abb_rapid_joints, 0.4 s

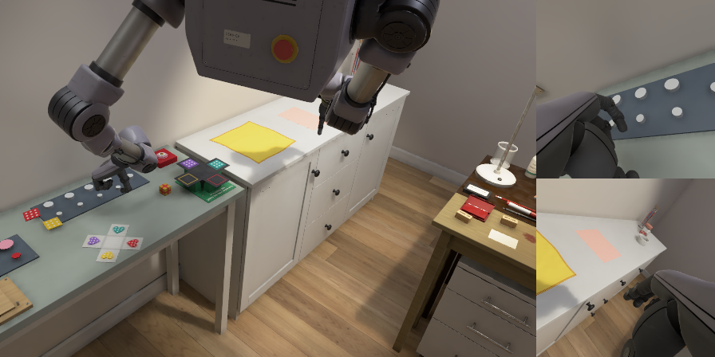R joints 28 -15 59 161 51 -170, 623 -14 195, 0 0 -100, 100 0 0, 96, tips 15 -12 123, 26 105 124, 5 106 125, -16 106 122, -40 102 103. L joints -42 21 91 -16 -61 123, 82 495 62, 2 -8 -100, 19 -98 8, 31, tips 15 -15 109, 24 -78 110, 5 -44 74, -11 -40 66, -27 -37 59. Torso joints 777. Base. Camera -777 -267 872, 80 25 -55, 36 -93 10
T_ROB_R: MoveAbsJ [27.9,-14.5,58.9,161.5,51.1,-170.4], vmax, fine, tool0;
T_ROB_R: g_MoveTo 96.0;
T_ROB_R: Set_thumb [15.0,-12.0,123.1];
T_ROB_R: Set_index [25.9,105.4,124.4];
T_ROB_R: Set_middle [5.0,106.3,125.3];
T_ROB_R: Set_ring [-16.1,106.2,121.7];
T_ROB_R: Set_little [-39.7,102.0,103.2];
T_ROB_L: MoveAbsJ [-42.4,21.1,91.1,-16.2,-61.5,123.3], vmax, fine, tool0;
T_ROB_L: g_MoveTo 31.0;
T_ROB_L: Set_thumb [15.2,-14.8,109.3];
T_ROB_L: Set_index [23.7,-77.8,110.4];
T_ROB_L: Set_middle [5.0,-43.9,74.0];
T_ROB_L: Set_ring [-11.3,-40.0,65.9];
T_ROB_L: Set_little [-27.0,-37.5,59.3];
Set_torso [776.6];
Set_base [0.0,0.0,0.0];

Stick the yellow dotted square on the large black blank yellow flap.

T_ROB_R: MoveAbsJ [27.9,-14.5,58.9,161.4,51.0,-170.4], vmax, fine, tool0;
T_ROB_L: MoveAbsJ [-42.5,28.5,82.1,5.3,-69.3,149.1], vmax, fine, tool0;
T_ROB_L: g_MoveTo 31.7;
T_ROB_L: Set_thumb [15.2,-14.6,109.4];
T_ROB_L: Set_index [24.0,-78.5,110.9];
T_ROB_L: Set_middle [5.0,-43.7,73.6];
T_ROB_L: Set_ring [-11.4,-40.0,65.7];
T_ROB_L: Set_little [-27.3,-37.3,58.8];
Set_base [0.1,0.0,0.0];
